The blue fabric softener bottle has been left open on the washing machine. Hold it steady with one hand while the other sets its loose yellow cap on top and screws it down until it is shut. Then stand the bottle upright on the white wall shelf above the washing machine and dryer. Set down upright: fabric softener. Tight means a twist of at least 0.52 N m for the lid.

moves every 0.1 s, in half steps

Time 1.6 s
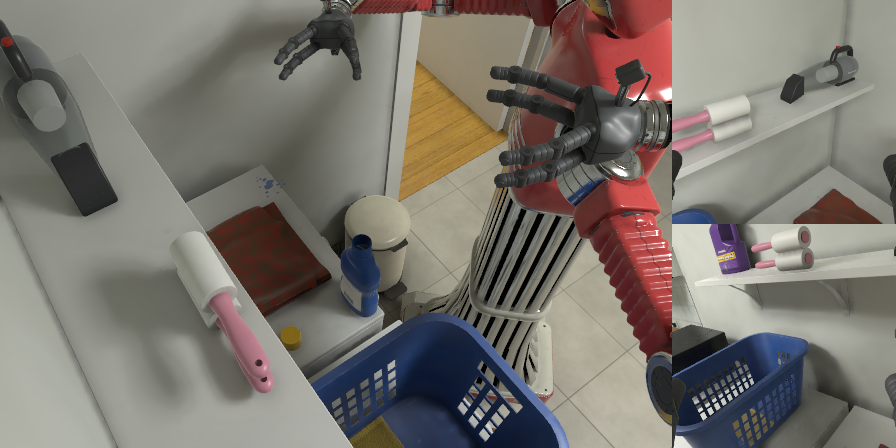C554 R485693476476499403404518523126t518426647i518574647m482574647r482426647e561720580 L546629380401507509509504600126t518574647i518426647m482426647r482574647e612685320

R488696452509528497500e532560491
R508702454511528499500e536560492
R530696459513526500500e538558493
R547686464515522500500e538554491
R562670469514518502500e538548491
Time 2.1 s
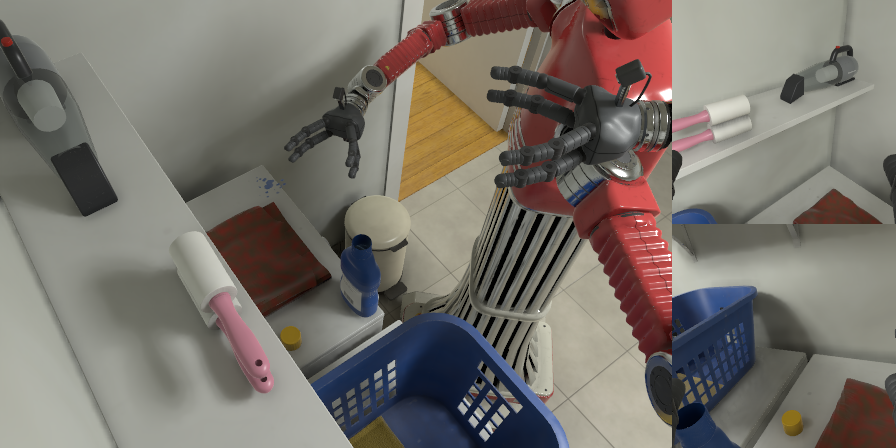C554 R488745465454509411413515547126t518426647i518574647m482574647r482426647e570736577 L546629380401507509509504600126t518574647i518426647m482426647r482574647e612685320

R578658472513516504500
R590642474511514504500e540540492
R593622479511512506500e543540490
R594604481511508506500e540536492
R593586485509506505500e533528494
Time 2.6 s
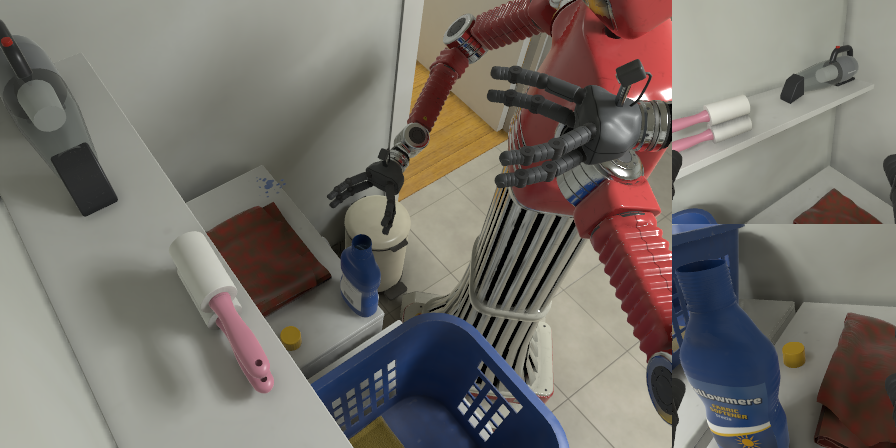C554 R511781458444515419418506558126t518426647i518574647m482574647r482426647e581747575 L546629380401507509509504600126t518574647i518426647m482426647r482574647e612685320

R587572490507506504500e531524495
R578556491505506504500e529520494
R565540493503504503500e525516495
R554528494503502503500e520512496
R539520497e513510498
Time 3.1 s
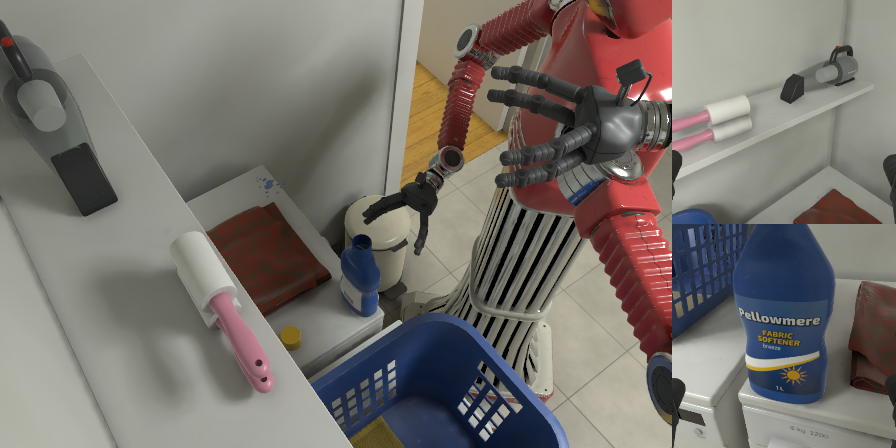C554 R530795456440517422421500561126t518426647i518574647m482574647r482426647e589752574 L546629380401507509509504600126t518574647i518426647m482426647r482574647e612685320

R524512497e509506499
R509502499e503502499
R503498499
hold
hold
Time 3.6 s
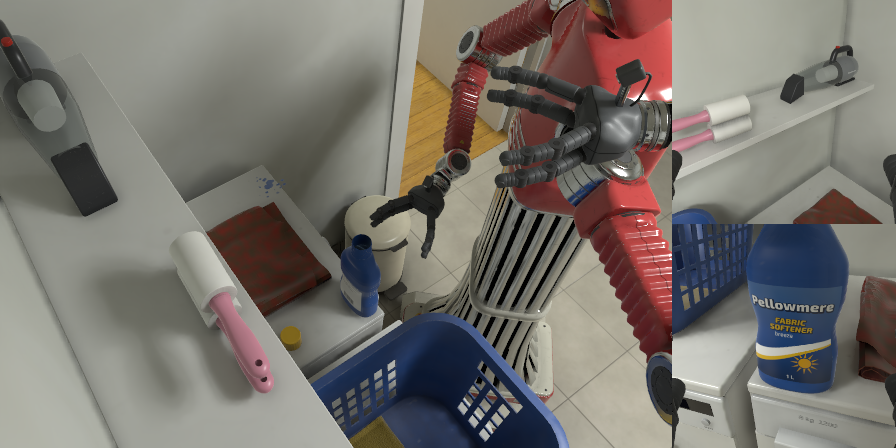C554 R533797456440517422421500561126t518426647i518574647m482574647r482426647e590753573 L546629380401507509509504600126t518574647i518426647m482426647r482574647e612685320

hold
hold
R500496500500502500500
hold
hold
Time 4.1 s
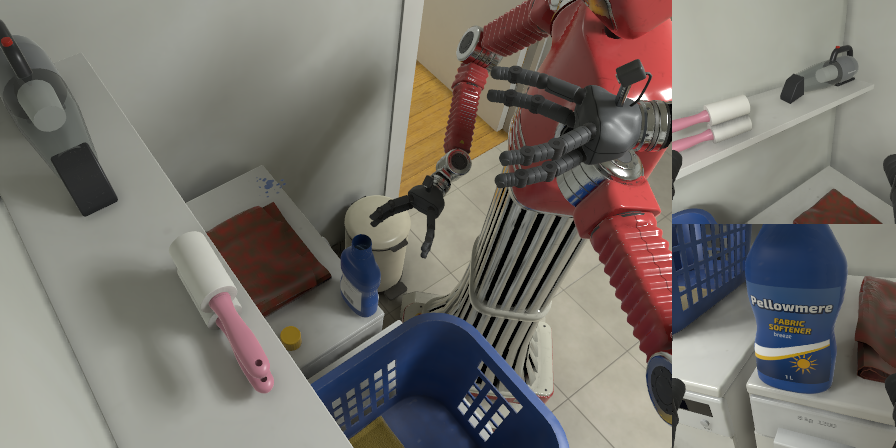C554 R533797456439517423422500562126t518426647i518574647m482574647r482426647e590753573 L546629380401507509509504600126t518574647i518426647m482426647r482574647e612685320

R500496500
hold
L500498500t500499500i500501500m500501500r500499500
R493500489500502500500 L490506497503500497500t500495500i500505500m500505500r500495500
R482502476500508500500 L475516492509498492500t500492500i500508500m500508500r500492500
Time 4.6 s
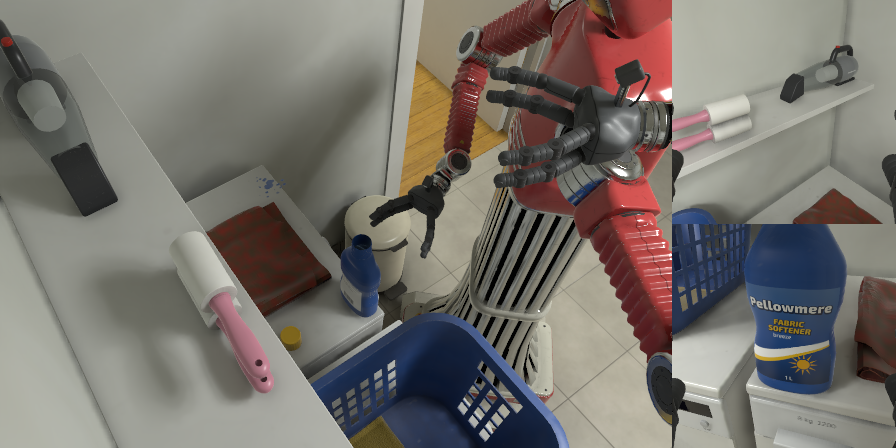C554 R533797455439517423422500562126t518426647i518574647m482574647r482426647e590753573 L545629380401508509509503600126t518572647i518428647m482428647r482572647e612685320

R469502459500514500500 L458528487514498488500t500490500i500510500m500510500r500490500
R458504447502518501500 L446540485518498483500t500490500i500510500m500510500r500490500
R446506437500516500500 L436554484522496477500t500492500i500510500m500510500r500490500
R437508432500510500500 L427562485524494476500t500494500i500511500m500511500r500489500
R438508438 L426568489525494474500t500495500i500511500m500511500r500489500
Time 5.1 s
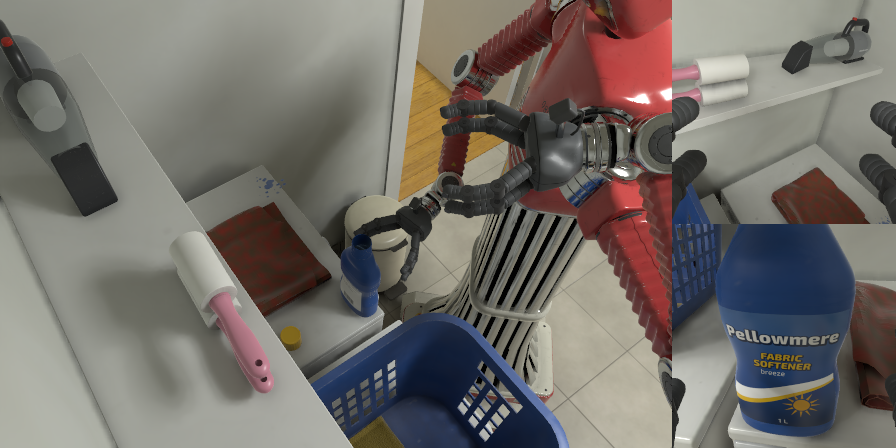C554 R520799441430517431430500571126t518426647i518574647m482574647r482426647e584760555 L530642376403523508505484599098t518558647i518444647m482444647r482556647e616686321

R443508447501502498500t500501500i500499500m500499500r500501500 L428572494525492474500t500494500i500511500m500511500r500489500
R458506460t500504500i500496500m500496500r500504500 L432574497525490474500t500493500i500511500m500511500r500489500
R470502470t500505502i500492503m500492503r500508503 L435578501525488474500t500492500i500504500m500504500r500496500
R484500484t500500499i500500499m500500499r500500499 L440580504525488474500t500492500i500505500m500505500r500495500e463488497
R494498494t500502499i500499499m500499499r500501499 L441584509525486474500t500492500
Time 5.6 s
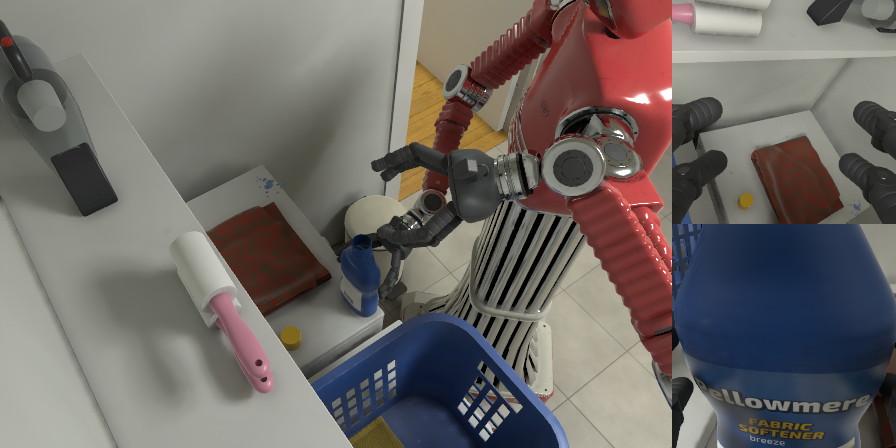C554 R510801431429517432431500572122t518430648i518569648m482569648r482431648e578760543 L512663376410544507489463592076t518547647i518456647m482456647r482544647e611682320

Rt500502499i500499499m500499499r500501499 L444586512525486474500t500499500i500509499m500509499r500491499
Rt500505500i500496499m500496499r500504499 L448586513523484474500t500503500i500501500m500501500r500499500
Rt500505500i500496500m500496500r500504500 L452588514521484473500t500501500i500500499m500500499r500500499
Rt500504500i500496500m500496500r500504500 L453590517521482473500t500496499i500498500m500498500r500502500
Rt500503500i500495500m500495500r500505500 L454592519520480475500t500495500
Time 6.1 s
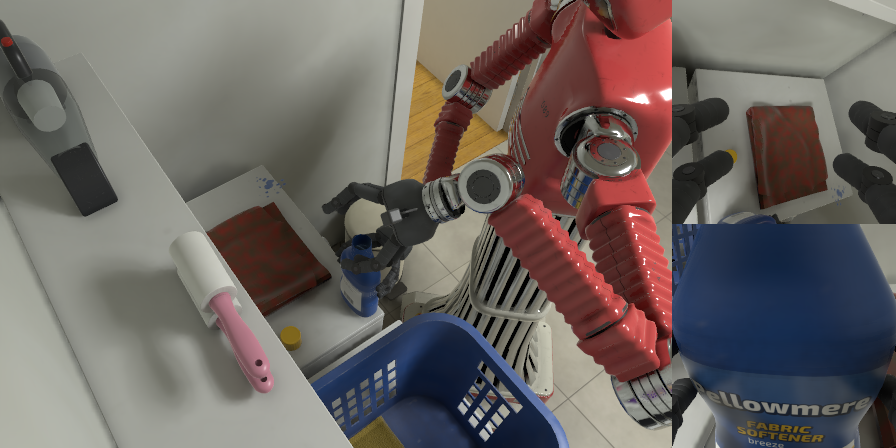C554 R509801431429518432431500572113t518436647i518565647m482565647r482435647e578760543 L498688379423563507466450579069t518545647i518459646m482459646r482541646e597679320

Rt500502500 L455594522520480475500t500497500i500504500m500504500r500496500
Rt500502500i500495500m500495500r500505500 L459596523519480474500t500499500i500500501m500500501r500500501
Rt500503500i500495500m500495500r500505500 L463596524519478474500t500499500i500499500m500499500r500501500
Rt500498500i500501500m500495500r500505500 L465598525517478474500
Ri500501500m500495500r500505500 L465596525516476476500i500499500m500499500r500501500
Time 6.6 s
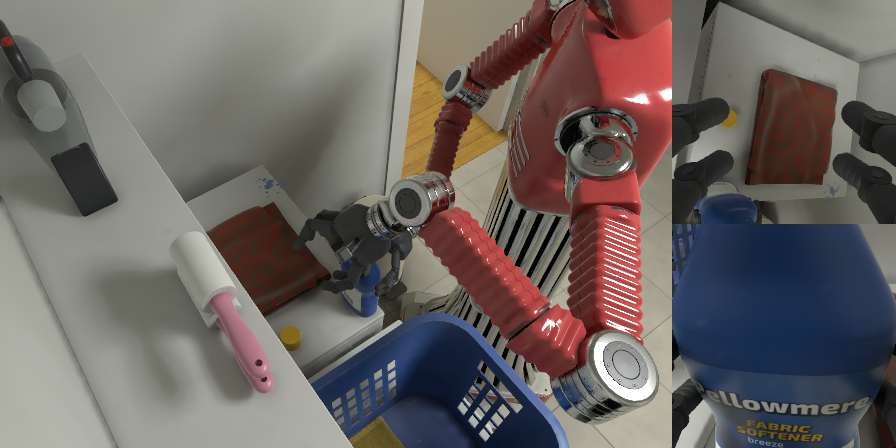C554 R509801431429518432431500572107t518438646i518560646m482558647r482442647e578760543 L488715385438579505440449561066t518541647i518459647m482459647r482541647e579683323

Rt500504501i500494501m500495501r500505501 L466598527514476475500
Rt500519501i500474501m500476500r500524500 L469598526514476475500e431526527
Rt500531500i500456497m500458496r500542496 L471600526512476476500
Rt500535498i500449493m500451492r500549492 L471598525512474476500
L473602525510474476500
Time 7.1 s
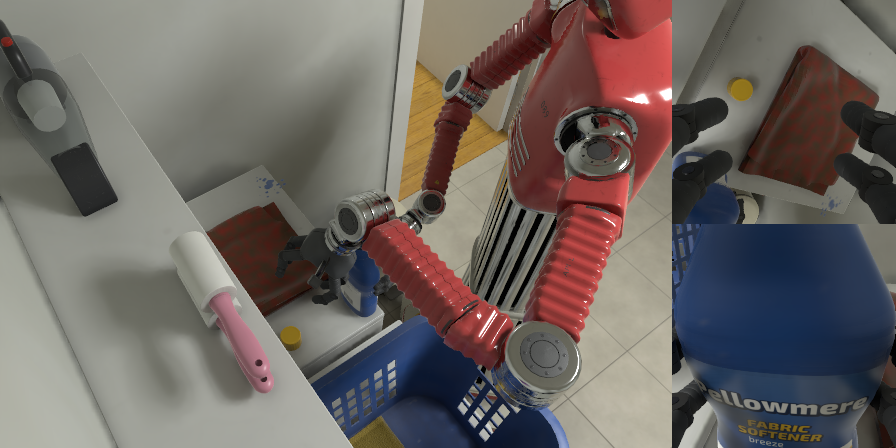C554 R509801431429518432431500572099t518442647i518557647m482554647r482446647e578760542 L479742392457590504417459538066t518541647i518459647m482459647r482541647e561691330

L473600525510472476500
L476600524508472475500
L476600522505472477500
L477600520505472477500
L477602520505472477500e449542555
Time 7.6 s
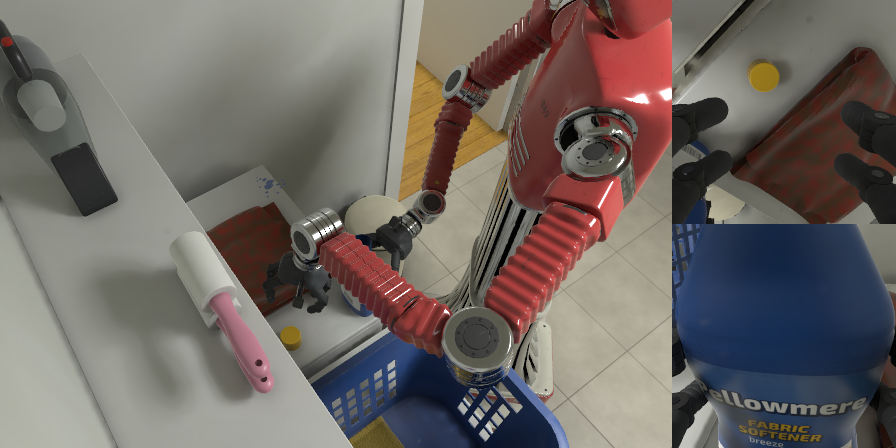C554 R509801431429518432431500572098t518442647i518556647m482553647r482447647e578760543 L473771398478598502403478513066t518541647i518459647m482459647r482541647e546703342

L478600518503472478500
L476598516501472477500
L481590513500474479500
L484576510499478483500
L490558505499486491500
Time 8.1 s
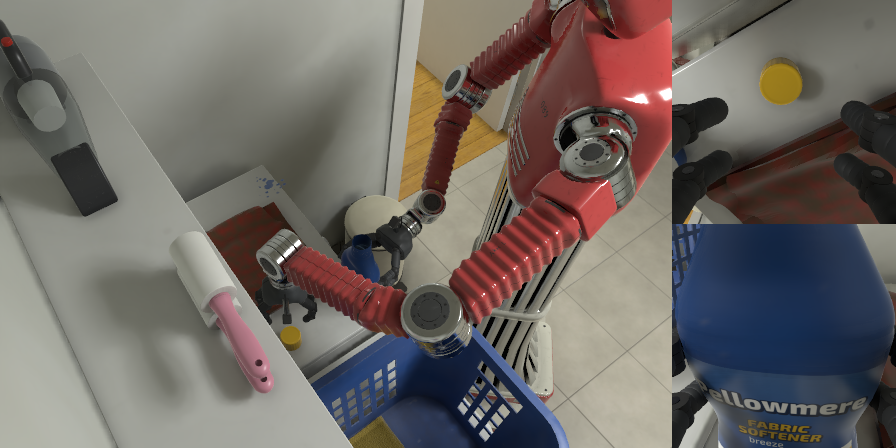C554 R509801431429518432431500572098t518442647i518556647m482553647r482447647e578760543 L467796402498600500401498489066t518541647i518459647m482459647r482541647e535714358

L496542501499494496500
L500520500500498500500
L503506499
hold
hold
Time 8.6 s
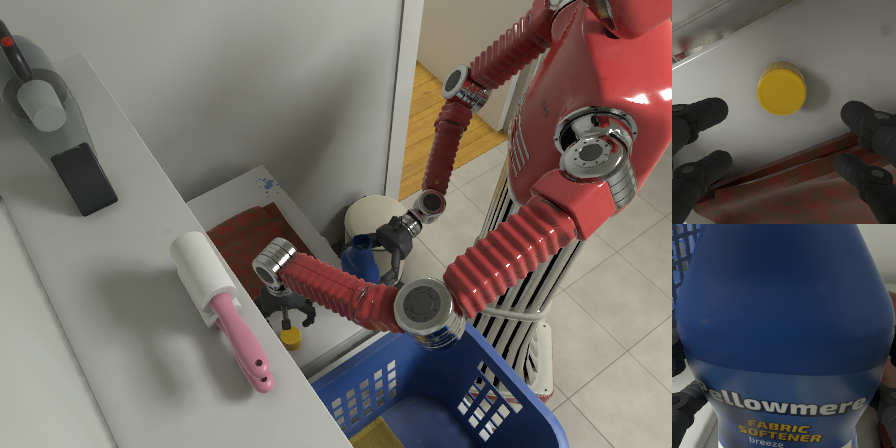C554 R509801431429518432431500572098t518442647i518556647m482553647r482447647e578760543 L467802402500600500401500486066t518541647i518459647m482459647r482541647e534717362

L500498500
hold
L502504501t500497500i500503500m500503500r500497500
L503518499t500496500i500506500m500506500r500494500
L503538499t500499500i500501500m500501500r500499500
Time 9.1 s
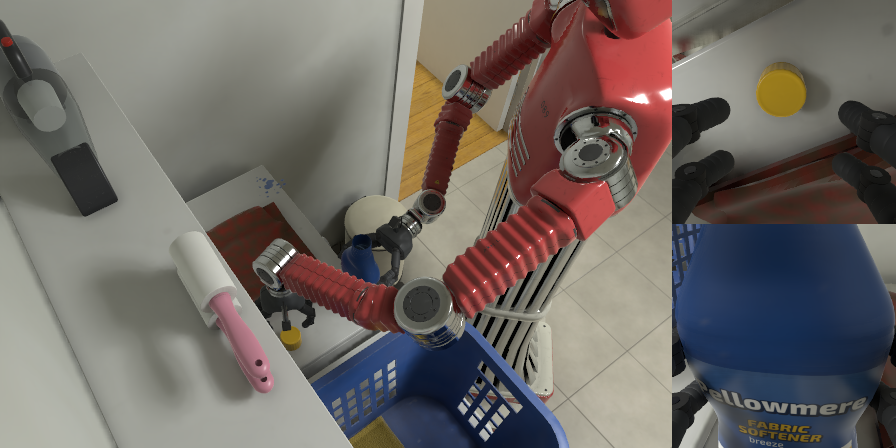C554 R509801431429518432431500572098t518442647i518556647m482553647r482447647e578760543 L467804402500600500401500486062t518539647i518461647m482461647r482539647e534718363

L503560499t500499500i500501500m500501500r500499500
L503572497
L504574499
L504566499t500497500i500503500m500503500r500497500
L504554499t500499500i500502500m500502500r500498500
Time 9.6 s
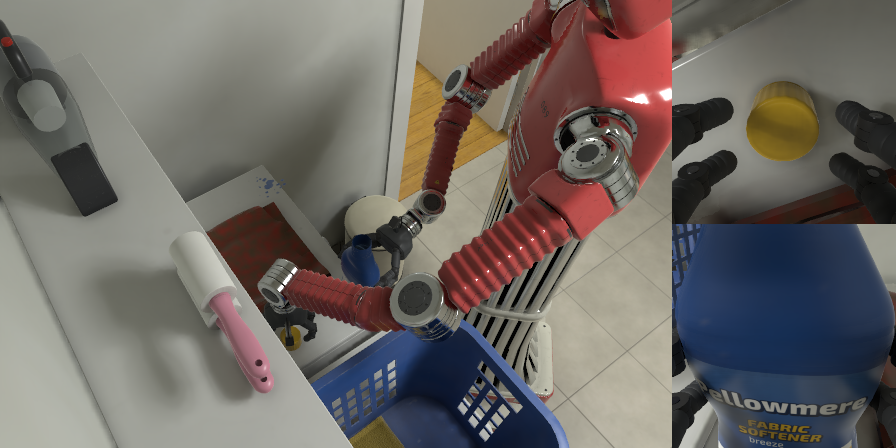C554 R509801431429518432431500572098t518442647i518556647m482553647r482447647e578760543 L468822402501600500401501486059t518537647i518462647m482462647r482538647e534727370

L503532499t500490498i500515497m500515497r500485497
L503514499t500498500i500502500m500502500r500498500
Lt500495499i500506499m500506499r500494499
Lt500502501i500496501m500496501r500504501
Lt500498501i500502501m500502501r500498501
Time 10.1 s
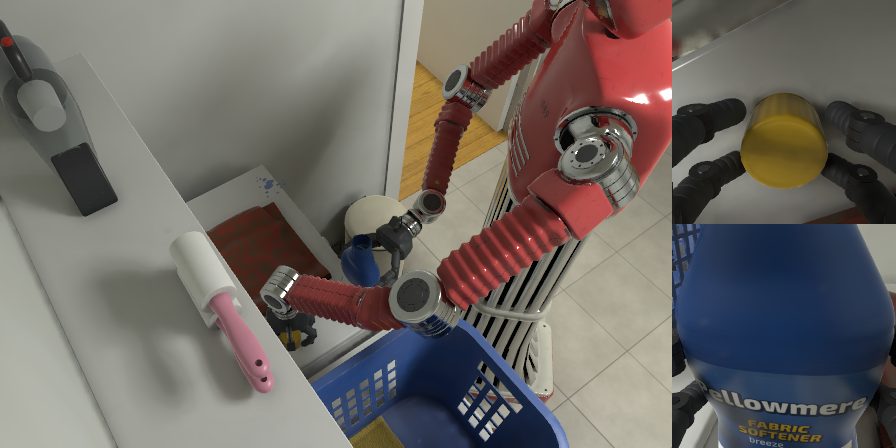C554 R509801431429518432431500572098t518442647i518556647m482553647r482447647e578760543 L468827402500600500401500486046t518531646i518470646m482470646r482530646e534729372

Lt500496501i500504501m500504501r500496501
Lt500495500
Lt500494500i500505500m500505500r500495500
Lt500494500i500505500m500505500r500495500
Lt500495500i500505500m500505500r500495500
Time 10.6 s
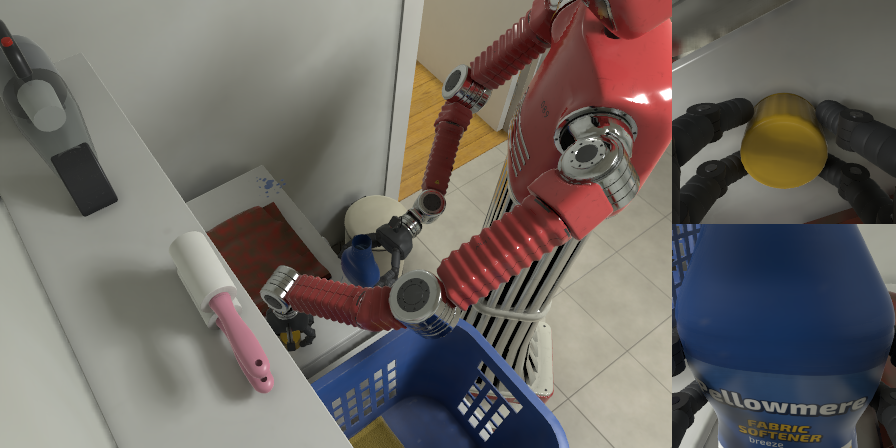C554 R509801431429518432431500572098t518442647i518556647m482553647r482447647e578760543 L468827402500600500401500486035t518525647i518475647m482474647r482526647e534729372

Lt500499500i500502500m500501500r500499500
L500498500t500490497i500514496m500514496r500486496
Lt500479492i500529488m500530488r500471488
Lt500470486i500541478m500542478r500458478
Lr500460478
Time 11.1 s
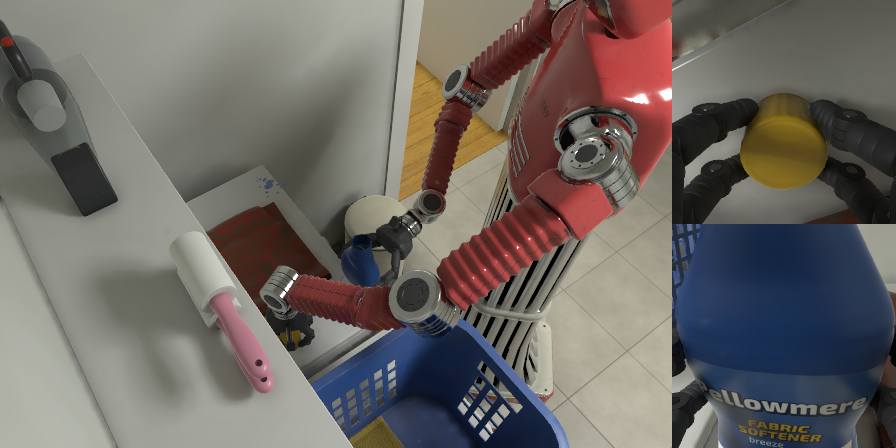C554 R509801431429518432431500572098t518442647i518556647m482553647r482447647e578760543 L468827402500600500401500486028t519522646i518478646m482477646r482523646e534729373

hold
Lt499473487m500539479r500461479
hold
hold
hold
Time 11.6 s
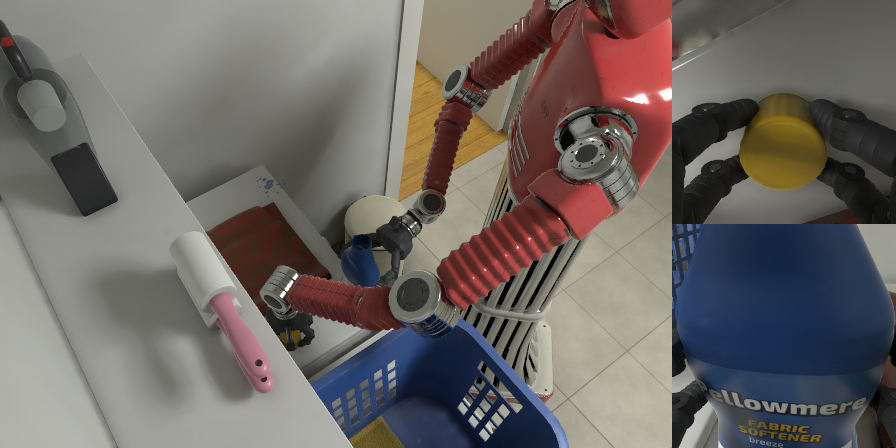C554 R509801431429518432431500572098t518442647i518556647m482553647r482447647e578760543 L468827402500600500401500486027t519521646i518478646m482477646r482522646e534729373

hold
L503494499
hold
hold
hold
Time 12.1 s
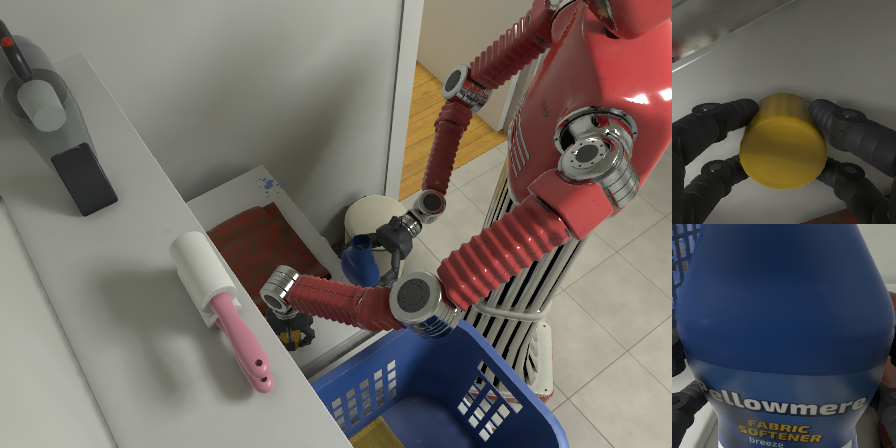C554 R509801431429518432431500572098t518442647i518556647m482553647r482447647e578760543 L468827402500600500401500486027t519521646i518478646m482477646r482522646e534729372

L502480501
L502462501500498500500
L504442501500490500500
L510426503500482500500
L517412507500474500500
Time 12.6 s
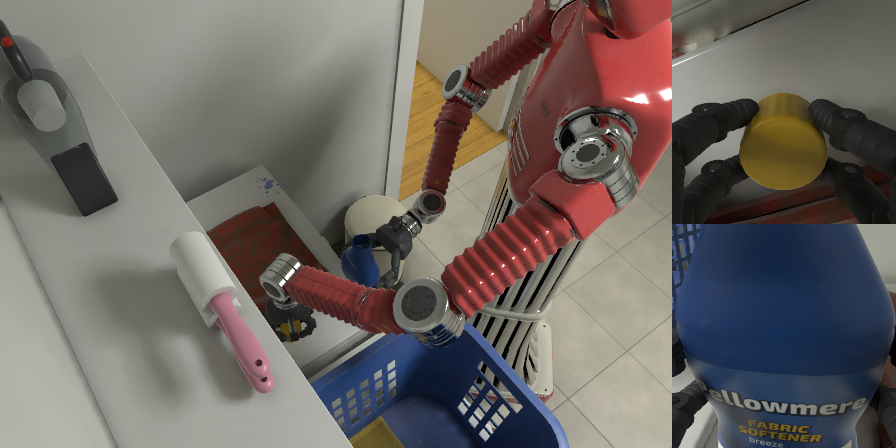C554 R509801431429518432431500572098t518442647i518556647m482553647r482447647e578760543 L469814402500600500403500477027t519521646i518478646m482477646r482522646e534724366

L520404510500468500500
L525400514500464500500
L530400518501462498500
L533404521501462498500
L535408522501464498500
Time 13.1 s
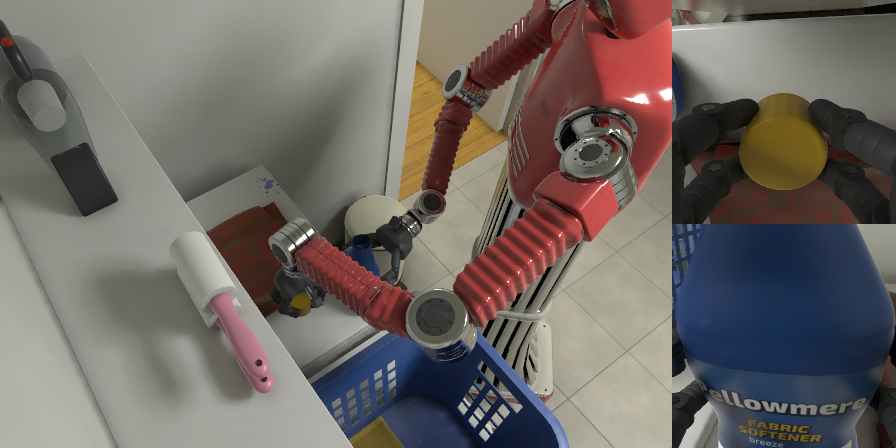C554 R509801431429518432431500572098t518442647i518556647m482553647r482447647e578760543 L476788407500600500416499446027t519521646i518478646m482477646r482522646e537714355

L541410523501462498500e508468475
L542412526501462498500e505464478
L544418528501464498500e503470484
L545420531500462500500e504480489
L549428532500462500500e500484494
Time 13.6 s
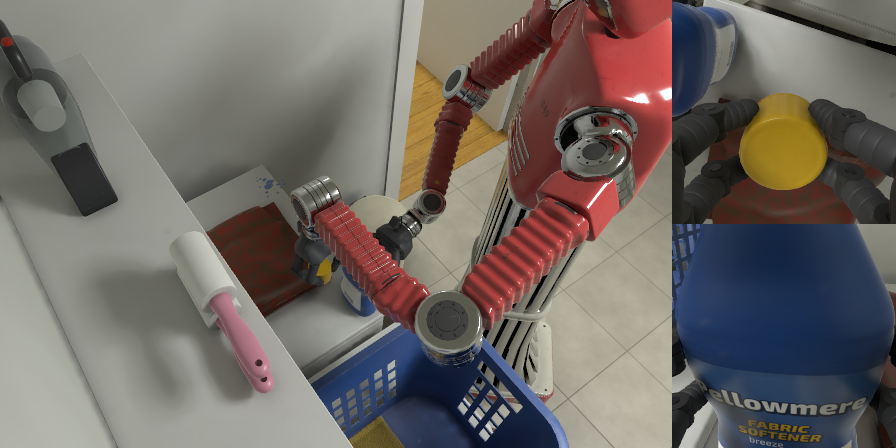C554 R509801431429518432431500572098t518442647i518556647m482553647r482447647e579760543 L487767414499600500439499421027t519521646i518478646m482477646r482522646e539707350

L549432532501464498500
L550438535501464498500
L551438537501462498500
L551448537501464498500i501539479m501539479r501461480
L549456536500464500500i501539479m501539479r501461480
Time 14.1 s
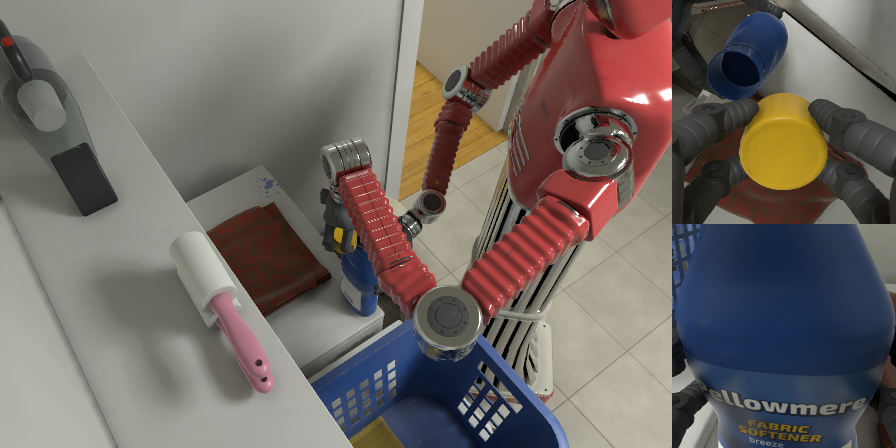C554 R509801431429518432431500572098t518442647i518556647m482553647r482447647e578760543 L501751424500600500468500405027t519521646i518478646m482477646r482522646e537703351

L544466533500468500500i501539479m501539479r501461480
L539474529501472498500i501539479m501539479r501461480
L528480524501480498500i501539479m501539479r501461480
L520486517500486500500i501539479m501539479r501461480
L512492508i501539479m501539479r501461480
